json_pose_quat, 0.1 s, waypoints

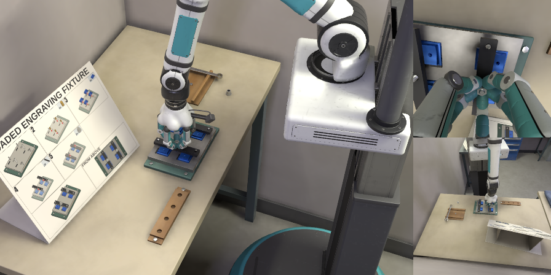R 471 28 63, 1 0 -100, 85 53 0, 10, tips 0 -13 145, 12 -4 145, 8 10 145, -7 11 145, -12 -4 145. Base. Camera 157 1304 1364, 12 -70 -70, -98 -18 1
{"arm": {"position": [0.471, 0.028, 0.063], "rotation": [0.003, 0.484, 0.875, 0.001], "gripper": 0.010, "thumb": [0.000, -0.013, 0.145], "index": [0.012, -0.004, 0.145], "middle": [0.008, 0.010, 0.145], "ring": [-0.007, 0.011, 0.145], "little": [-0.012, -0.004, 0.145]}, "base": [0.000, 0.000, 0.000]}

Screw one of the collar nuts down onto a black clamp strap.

{"arm": {"position": [0.470, 0.028, 0.063], "rotation": [0.003, 0.665, 0.747, 0.000], "gripper": 0.000, "thumb": [0.000, -0.006, 0.142], "index": [0.004, -0.002, 0.140], "middle": [0.002, 0.004, 0.140], "ring": [-0.002, 0.003, 0.140], "little": [-0.003, -0.002, 0.140]}, "base": [0.000, 0.001, 0.000]}
